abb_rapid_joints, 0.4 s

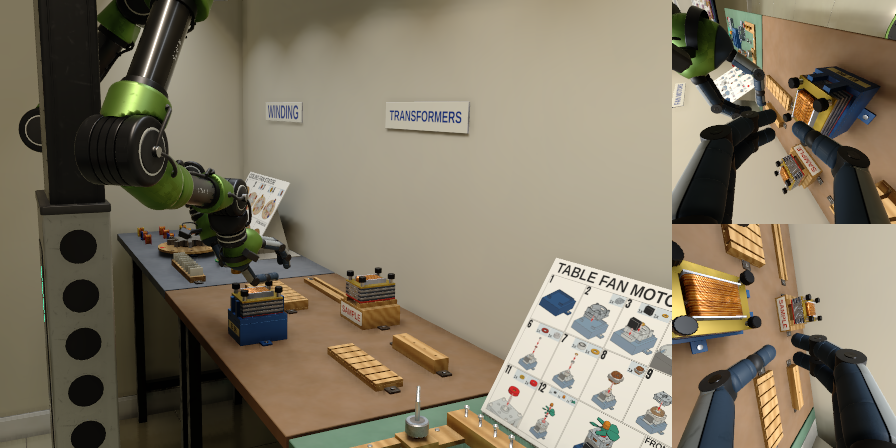R joints -48 -43 122 0 -56 36, 284 -74 996, 80 32 -51, 56 -6 83, 17, tips 0 -18 145, 12 17 147, -12 17 147. L joints -21 -44 122 12 -60 -59, 231 45 998, 31 -81 -51, -3 52 -85, 17, tips 0 18 145, 12 -17 146, -12 -16 146. Torso joints 833. Base. Camera -216 -1375 1340, 43 88 -17, 90 -44 2
T_ROB_R: MoveAbsJ [-47.8,-43.3,121.5,0.3,-56.0,36.2], vmax, fine, tool0;
T_ROB_R: g_MoveTo 17.1;
T_ROB_R: Set_thumb [0.0,-17.6,145.4];
T_ROB_R: Set_index [11.5,16.6,146.9];
T_ROB_R: Set_middle [-11.5,16.8,146.6];
T_ROB_L: MoveAbsJ [-20.5,-44.4,122.1,12.5,-60.5,-59.1], vmax, fine, tool0;
T_ROB_L: g_MoveTo 17.1;
T_ROB_L: Set_thumb [0.0,17.6,145.1];
T_ROB_L: Set_index [11.5,-16.6,146.4];
T_ROB_L: Set_middle [-11.5,-16.4,146.4];
Set_torso [832.6];
Set_base [0.0,0.0,0.0];

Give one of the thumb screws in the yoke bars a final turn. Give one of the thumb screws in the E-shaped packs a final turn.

T_ROB_R: MoveAbsJ [-31.5,-45.4,122.3,2.4,-55.9,-34.9], vmax, fine, tool0;
T_ROB_R: g_MoveTo 17.0;
T_ROB_R: Set_thumb [0.0,-17.4,145.1];
T_ROB_R: Set_index [11.5,16.9,147.0];
T_ROB_R: Set_middle [-11.5,16.6,146.6];
T_ROB_L: MoveAbsJ [-37.3,-43.8,121.7,11.1,-57.2,12.5], vmax, fine, tool0;
T_ROB_L: g_MoveTo 17.2;
T_ROB_L: Set_thumb [0.0,17.7,145.1];
T_ROB_L: Set_index [11.5,-17.1,146.4];
T_ROB_L: Set_middle [-11.5,-16.3,146.4];
Set_base [0.0,0.1,0.0];
